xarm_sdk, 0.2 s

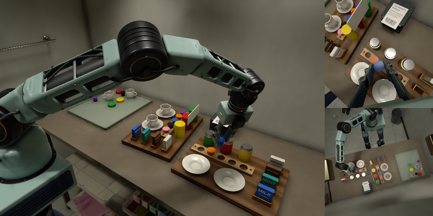R 570 -344 915, 22 26 -94, 75 -66 -1, 34. Base. Camera -110 -559 1424, 71 52 -49, 58 -81 -1
arm.set_servo_cartesian([570.3, -343.6, 914.8, -179.5, -19.8, 48.8])
arm.set_gripper_position(207)
base.move(0.0, 0.0, 0.0)

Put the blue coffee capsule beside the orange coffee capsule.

arm.set_servo_cartesian([571.5, -355.2, 881.7, -180.0, -20.0, 49.0])
arm.set_gripper_position(193)
